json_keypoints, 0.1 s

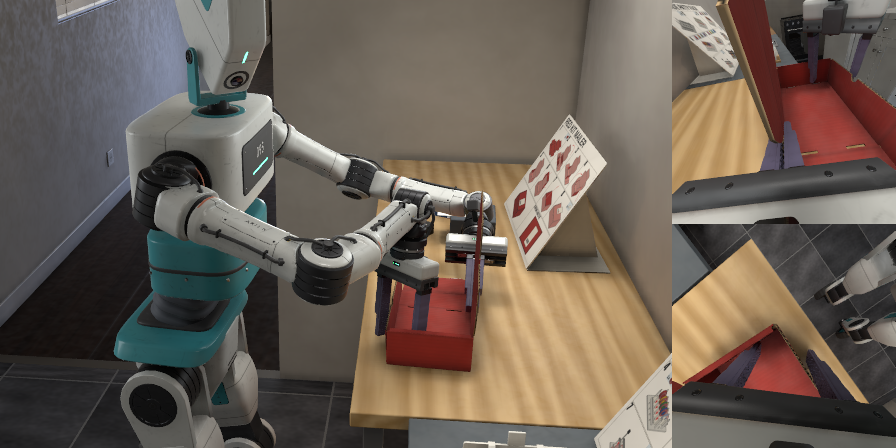R 434 -83 32, -4 -13 -99, -77 63 -5, 83. L 567 69 36, 1 -88 -48, -100 -1 0, 3. Base. Camera 572 -1452 830, -17 91 -38, 98 19 1
{"right": {"points": [439.3, -68.3, 150.6, 474.1, -116.1, 34.0, 394.2, -50.6, 29.2]}, "left": {"points": [565.9, 174.7, 93.5, 556.1, 69.3, 35.9, 578.8, 69.6, 35.9]}, "base": [0.0, 0.0, 0.000]}

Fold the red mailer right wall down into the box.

{"right": {"points": [441.0, -78.2, 154.0, 474.6, -129.3, 38.3, 395.4, -61.2, 32.4]}, "left": {"points": [567.7, 181.8, 89.4, 557.8, 77.2, 30.7, 577.8, 77.1, 30.8]}, "base": [0.0, 0.1, 0.000]}
